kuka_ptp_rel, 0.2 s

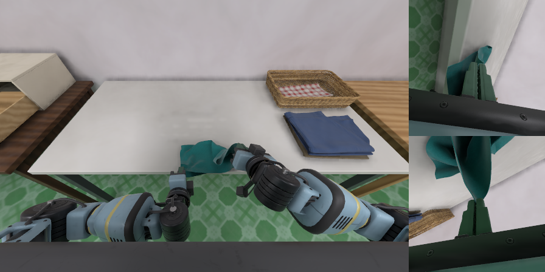R joints 61 38 -62 137 -4 -86 82, 483 -127 138, 86 11 -50, 3 96 27, 2. L joints 65 27 -89 124 -24 -100 -1, 441 86 42, 88 8 -46, 46 4 89, 2. Torso joints 404. Base. Head 0 50. Camera 192 0 545, 64 0 -77, 0 -100 0

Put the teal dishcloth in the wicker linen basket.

R: GRIP(0.0)
L: PTP_REL {A1 1.26, A2 0.19, A3 3.83, A4 2.70, A5 7.09, A6 -1.27, A7 -3.06}
L: GRIP(0.2)
